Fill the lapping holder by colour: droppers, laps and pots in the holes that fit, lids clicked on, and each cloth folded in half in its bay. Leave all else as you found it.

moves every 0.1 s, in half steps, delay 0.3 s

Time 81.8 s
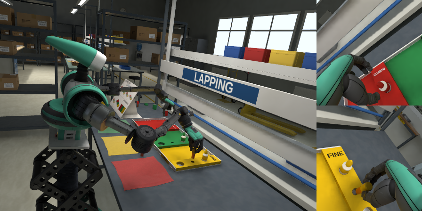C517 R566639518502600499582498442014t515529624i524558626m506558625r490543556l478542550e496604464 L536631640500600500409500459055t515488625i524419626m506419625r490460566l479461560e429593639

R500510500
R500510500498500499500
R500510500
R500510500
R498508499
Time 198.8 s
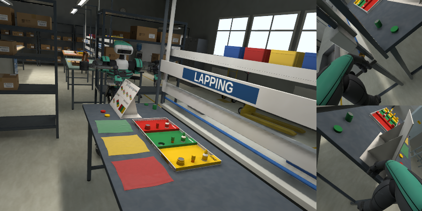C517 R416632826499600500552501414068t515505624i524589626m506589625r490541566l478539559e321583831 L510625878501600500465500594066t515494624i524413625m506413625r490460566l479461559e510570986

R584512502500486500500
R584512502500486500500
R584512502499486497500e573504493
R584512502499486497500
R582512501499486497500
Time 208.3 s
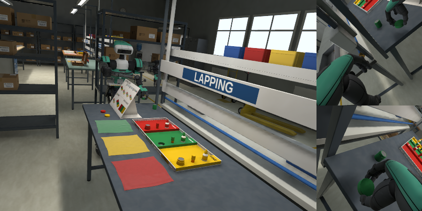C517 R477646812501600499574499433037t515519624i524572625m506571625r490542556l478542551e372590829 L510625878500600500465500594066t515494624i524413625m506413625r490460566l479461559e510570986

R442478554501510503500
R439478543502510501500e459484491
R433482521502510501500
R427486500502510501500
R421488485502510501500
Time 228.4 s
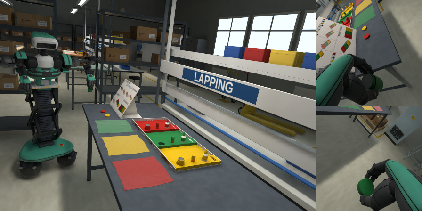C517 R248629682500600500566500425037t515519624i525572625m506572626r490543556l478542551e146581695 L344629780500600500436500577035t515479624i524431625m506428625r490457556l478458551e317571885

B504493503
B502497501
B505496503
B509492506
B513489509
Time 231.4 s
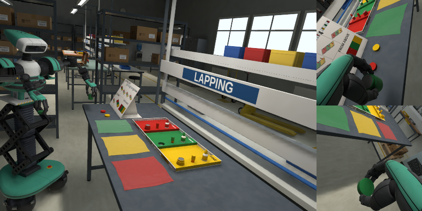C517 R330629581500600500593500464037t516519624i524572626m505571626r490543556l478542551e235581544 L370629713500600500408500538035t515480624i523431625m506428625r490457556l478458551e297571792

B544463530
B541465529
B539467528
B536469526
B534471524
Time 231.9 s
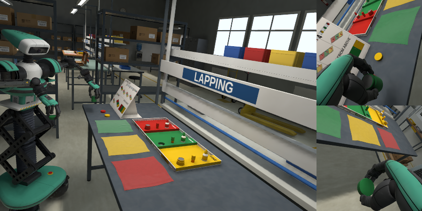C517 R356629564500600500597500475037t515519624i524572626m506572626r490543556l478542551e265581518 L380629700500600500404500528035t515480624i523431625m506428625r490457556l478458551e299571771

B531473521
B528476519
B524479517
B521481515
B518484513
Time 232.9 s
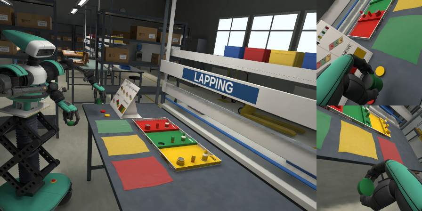C517 R386629550500600500599500487037t515519624i524572626m506572626r490543556l478542551e301581493 L394629688500600500401500516035t515480624i523431625m506428625r490457556l478458551e305571748

B505493504
B510486508
B516480512
B521474515
B526468519
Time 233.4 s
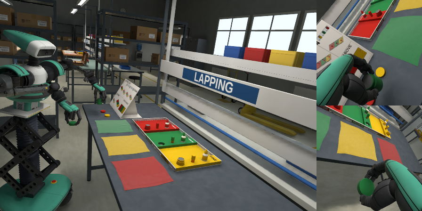C517 R389629549501600500599499489037t515519624i524572626m506571626r490543556l478542551e306581489 L394629687500600499401500514035t515480624i524431625m506428625r490457556l478458551e305571745

B529463522
B534459525
B537455527
B541451529
B543447532
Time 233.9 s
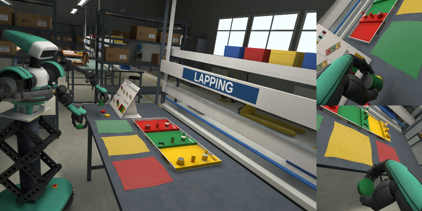C517 R406629538501600500600499495037t515519624i524572626m506571626r490543556l478542551e327581473 L402629676500600499400500507035t515480624i524431625m506428625r490457556l478458551e308571728

B546445533
B547443535
B549442535
B549441536
B549441536
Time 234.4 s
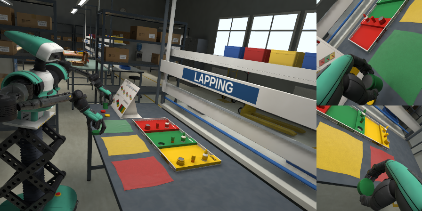C517 R435629524501600500600499507037t515519624i524572626m506571626r490543556l478542551e363581450 L415629660500600500400500496035t515480624i524431625m506428625r490457556l478458551e316571702

B549441536
B548443535
B546445533
B543448531
B541450530
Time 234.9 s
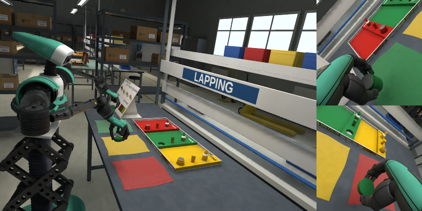C517 R469629511500600500598500519037t515519624i524572626m506571626r490543556l478542551e407581430 L432629644500600500401500484035t515480624i524431625m506428625r490457556l478458551e329571673

B538454528
B534458525
B530463522
B525468519
B521474516
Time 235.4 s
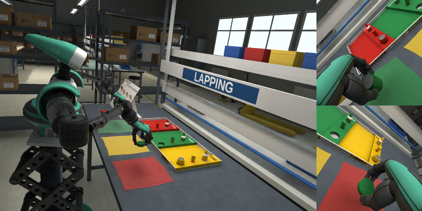C517 R498629505500600500596500529037t515519624i524572626m506571626r490543556l478542551e444581417 L447629633500600500404500474035t515480624i524431625m506428625r490457556l478458551e341571651

B516480512
B511486508
B506492504
Lt502487498
hold
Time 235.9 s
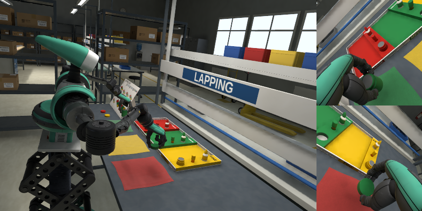C517 R512629502500600500594500534037t515519624i524572626m506571626r490543556l478542551e463581412 L456629628500600500405500469035t515480624i524431625m506428625r490457556l478458551e349571641

hold
hold
hold
hold
hold
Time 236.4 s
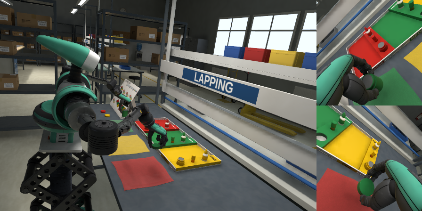C517 R512629503501600500594499534037t515519624i524572626m506571626r490543556l478542551e464581412 L455629628500600500405500468035t516480624i524431625m506428625r490457556l478458551e349571640

hold
L507498492
L516500484
L529500473500498500500
L539500464
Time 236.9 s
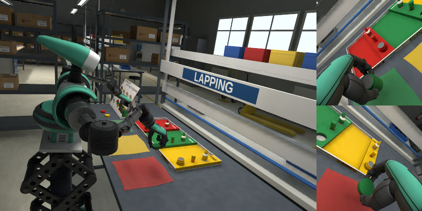C517 R512629502500600500594500534037t515519624i524572626m506571626r490543556l478542551e464581412 L456629628500600500405500468035t516480624i524431625m506428625r490457556l478458551e350572640

L549500454500498500500
L556500447t500487498i499505499
L560502442502496501500
L562500443
L562500443500496500500
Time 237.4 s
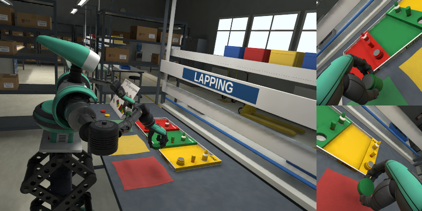C517 R513629502500600500594500534037t515519624i524572626m506571626r490543556l478542551e464581412 L465629619500600499406500467035t516480624i524431625m506428625r490457556l478458551e360580645

L560500442
L560500442501498498500e599538483
L560500442501498498500e595530478
L560500442501496498500e594524473
L560502442500496500500
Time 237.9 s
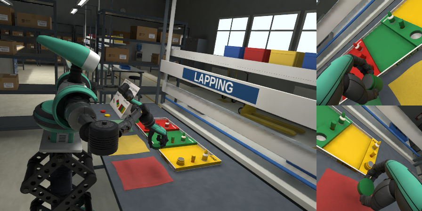C517 R513629502500600500594500534037t515519624i524572626m506571626r490543556l478542551e464581412 L480630605500600499407499464035t515480625i524431625m506428625r490457556l478458551e386596646

L562500443
L561500445500498500500
L559502444500496500500
L559504444501496498500
L560512447
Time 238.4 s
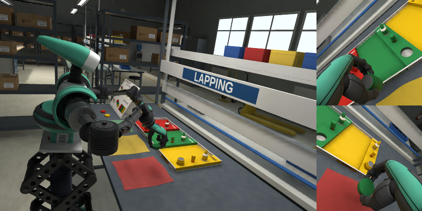C517 R513629502500600500594500534037t515519624i524572626m506571626r490543556l478542551e464581412 L498630589499600500408499462035t515480625i524431625m506428625r490457556l478458551e414603636

L561518450
L562526452
L560530456e546502452
L552530461
L544524467
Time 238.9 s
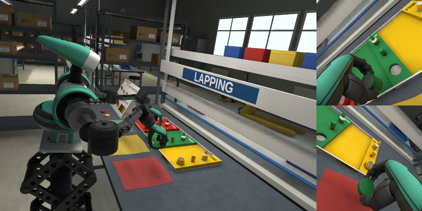C517 R513629502500600500594500534037t515519624i524572626m506571626r490543556l478542551e464581412 L511633577500600500408500460035t515480625i524431625m506428625r490457556l478458551e427605626

L532518477
L522512485
L512506491
hold
hold
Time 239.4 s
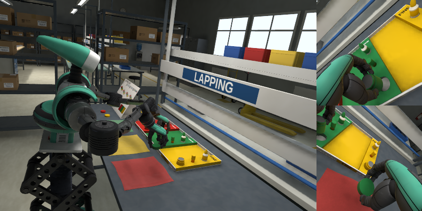C517 R513629502500600500594500534037t515519624i524572626m506571626r490543556l478542551e464581412 L523640568500600500408500460035t515480625i524431625m506428625r490457556l478458551e437606614

hold
L499502502
L500506500
L500510500
L501510498
L500512500500498500500
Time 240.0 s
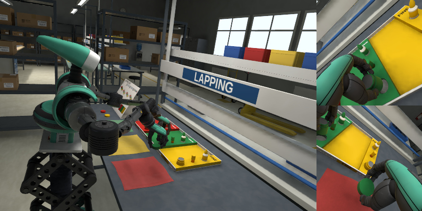C517 R513629502500600500594500534037t515519624i524572626m506571626r490543556l478542551e464581412 L524641567500600500408500460035t515480625i524431625m506428625r490457556l478458551e437606614

L498512499
L498512499
L500510500
L500510500
L500510500
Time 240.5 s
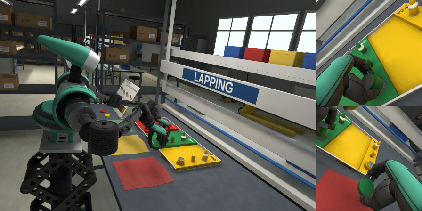C517 R513629502500600500594500534037t515519624i524572626m506571626r490543556l478542551e464581412 L524644567500600500409500459035t515480625i524431625m506428625r490457556l478458551e437608613

L500510500
L500510500
L500508500
L500506500
L500506500
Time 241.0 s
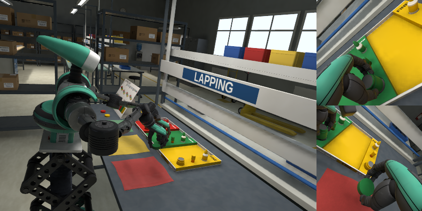C517 R513629502500600500594500534037t515519624i524572626m506571626r490543556l478542551e464581412 L524647567500600500409500459035t515480625i524431625m506428625r490457556l478458551e436609613

L498506499
L498506499
L499508502
Rm499493498 L500498500
L500494500
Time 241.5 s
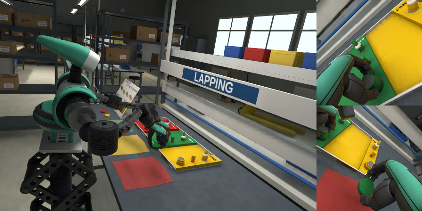C517 R513629502500600500594499534037t515519624i524572626m506571626r490543556l478542551e464581412 L524648567500600500409500459035t515480625i524431625m506429625r490457556l478458551e436609613

hold
hold
L500498500
hold
hold
hold
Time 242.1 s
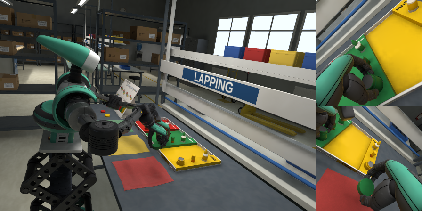C517 R513629502500600500594500534037t515519624i524572626m505571626r490543556l478542551e464581412 L524648567500600500409500459035t515480625i524431625m506428625r490457556l478458551e436610613

L498500499
L498502499
L498504499
L500504500
L500506500
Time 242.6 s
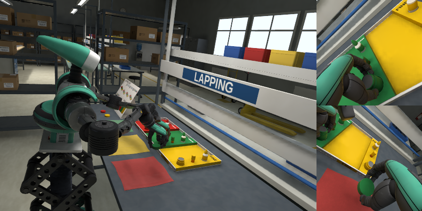C517 R513629502500600500594500534037t515519624i524572626m505571626r490543556l478542551e464581412 L524648567500600500409500459035t515480625i524431625m506428625r490457556l478458551e436610613

L500506500
L500506500t499487497i499504499
L500506500
L500506500
L500506500
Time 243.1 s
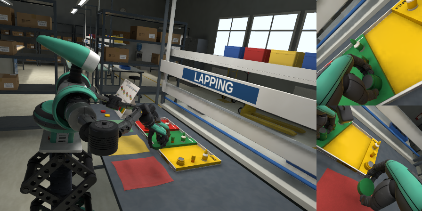C517 R513629502500600500594500534037t515519624i524572626m505571626r490543556l478542551e464581412 L524650567500600500409500459035t515480625i524431625m506428625r490457556l478458551e436610613

L500504500
L500504500
L499504502
L497504501t502487497
L497506501
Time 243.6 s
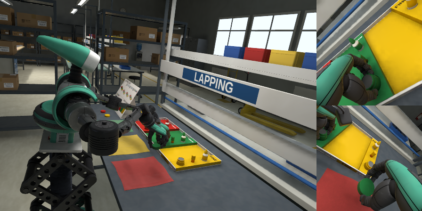C517 R513629502500600500594500534037t515519624i524572626m505571626r490543556l478542551e464581412 L524652567500600500409500459035t514480624i524431625m506428625r490457556l478458551e436611613

hold
L500508500
hold
L500500500500500500500
Rt500515497
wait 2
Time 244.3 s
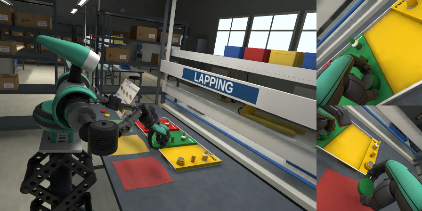C517 R512629502500600500594499534037t515519624i524572626m505571626r490543556l478542551e464581412 L524652567501600500409501459035t515479624i524431625m506428625r490457556l478458551e436611613

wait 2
Lt501489498m500506498
L500500500499500502500t500495500i500502500m500503500
Lt500501500i500499500m500499500
Li500499500
Lt500501500i500498500m500498500
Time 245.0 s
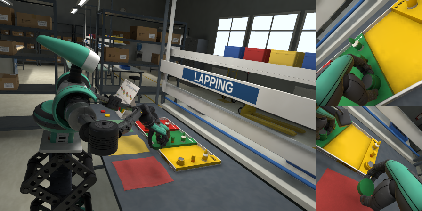C517 R513629502500600500594500534037t515519624i524572626m505571626r490543556l478542551e464581412 L524652567500600500409500459036t515480624i524431625m506428625r490457556l478458551e436611613

Lt500502500i500498500m500498500
Lt500504500i500496500m500496500
Lt500509500i500488500m500491500r500502504l500502504
Lt500510500i500486500m500489500r500501503l500501503
Lr500502507l501502506
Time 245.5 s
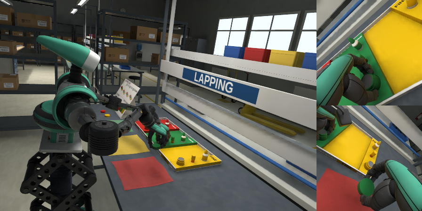C517 R513629502500600500594500534037t515519624i524572626m505571626r490543556l478542551e464581412 L524652567500600500409500459042t515483624i524428625m506425625r490457556l478458551e436611612

Lr500501504
Lr500500504l500500503
Li500499500r500500502l500500502
Lr500500502l500500502
hold
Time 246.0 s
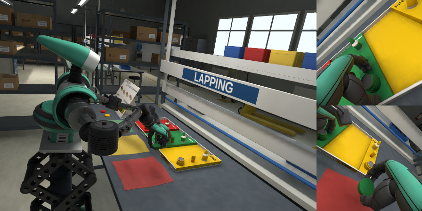C517 R513629502500600500594500534037t515519624i524572626m505571626r490543556l478542551e464581412 L524652567500600500409500459064t515493624i524414625m506414625r490459563l478460557e436611612

Lr500500502
Lr500501501
L498494499r500501501
L498484499
L499472502
L499460502
L500448500
L500438500
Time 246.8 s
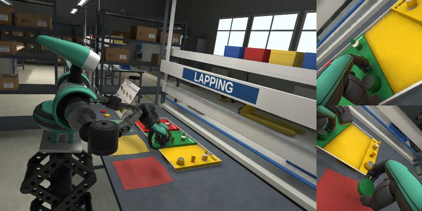C517 R513629502500600500594500534037t515519624i524572626m505571626r490543556l478542551e464581412 L524649567500600500409500459064t515493624i524414625m506414625r490460566l478461559e436610613

L494442506
L485448514500498500500
L470464524500496500500
L458476534500494500500e475492536
L451486541501494503500
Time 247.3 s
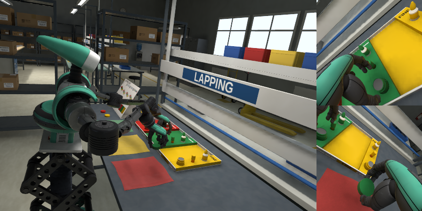C517 R513629502500600500594500534037t515519624i524572626m505571626r490543556l478542551e464581412 L523636568500600500409500459064t515493624i524414625m506414625r490460566l478461559e437606614

L449488545501492503500
L452490540499494502500
L461490533500494500500
L470492524
L477494519501496503500
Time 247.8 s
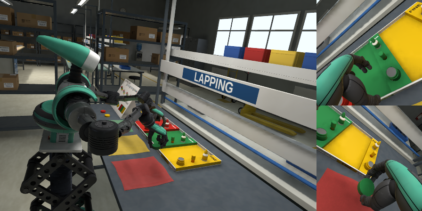C517 R513629502500600500594500534037t515519624i524572626m505571626r490543556l478542551e464581412 L511631578500600500411500454064t515493624i524414625m506414625r490460566l478461559e429605624

L487496511499498502500
L495498504
hold
hold
L491500508500498500500t500502500i500498500m500497500
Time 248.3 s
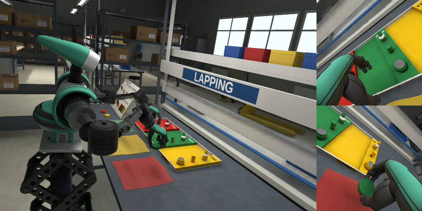C517 R513629502500600500594500534037t515519624i524572626m505571626r490543556l478542551e464581412 L506630582500600499412499452064t515493624i524414625m506414625r490460566l478461559e425605628

L480500519500496500500
L467500530500494500500
L458498538502492501500
R500500504 L446498550502490501500e446492538
R500500512 L437500558500488500500e434488543
R503500520500498500500 L431500564500486500500
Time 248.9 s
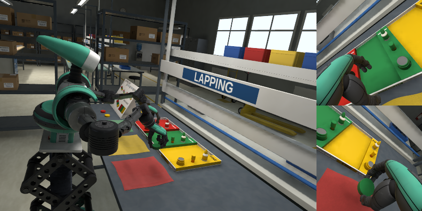C517 R513629502500600500594500534037t515519624i524572626m505571626r490543556l478542551e464581412 L502630586500600499414499449068t515495624i524412625m506411625r490460566l478461559e419606632

R504500525 L431500564500486500500
R507500532500496500500 L431498564500486500500
R506502538 L432498563501488503500
R507502541500496500500 L432498563501488503500
R505502540 L432500563499486502500
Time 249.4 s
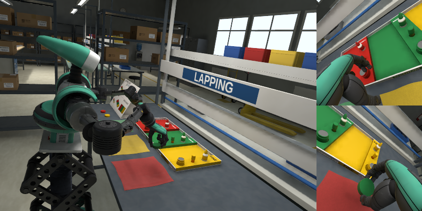C517 R513629506500600500594500535037t515519624i524572626m505571626r490543556l478542551e469582415 L486630601501600500420500440068t515495624i524412625m506411625r490460566l478461559e400603642

R507500541 L432500563500486500500
R507500541500496500500 L430500562502486501500
R507502541 L432498563502486501500
R505502540501496498500 L434500564500486500500
R505502540501496498500 L435500566500486500500
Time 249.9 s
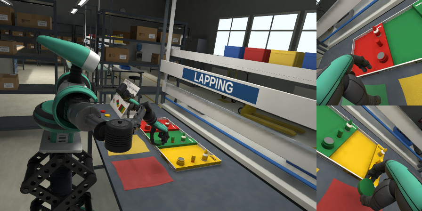C517 R515630517500600500593500537037t515519624i524572626m505571626r490543556l478542551e477583424 L469630617500600500428500431068t515495624i524412625m506411625r490460566l478461559e376593647

R508500539 L435502566500486500500
R508502539500498500500 L438504568500484500500
R508502539500496500500t502515497m501493497e523496536 L439506571499484502500e431438463
R507502541 L442506573500484500500
R507500541500496500500 L442506573500484500500
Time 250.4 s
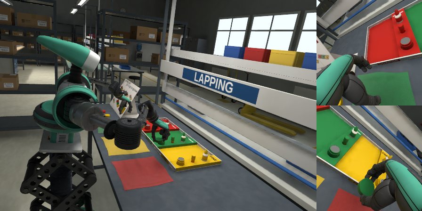C517 R517630527500600500591500541037t515519624i524572626m505571626r490543556l478542551e484584433 L452630634500600501436501423068t515495624i524412625m506411625r490460566l478461559e353572642

R505502540 L441508572500484500500
R506502538500498500500t501511498i499494498m500496499 L441506572500484500500
R508504539501498498500 L442506570500484500500
R508506539501496498500i499494499 L443506571500482500500
R505508540 L442508573500482500500
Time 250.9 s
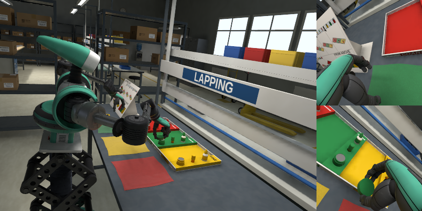C517 R519631536500600500590500543037t515519624i524571626m506571625r490543556l478542551e488583440 L438632651500600500447500415068t515495624i524412625m506411625r490460566l478461559e342562634

R505508540500498500500 L442508573500484500500
R505508540500498500500 L441506572502484501500
R506510538 L442506570502484501500
R506512538500498500500e509500537 L443508571500484500500
R506512538e508498534 L445514572500486500500
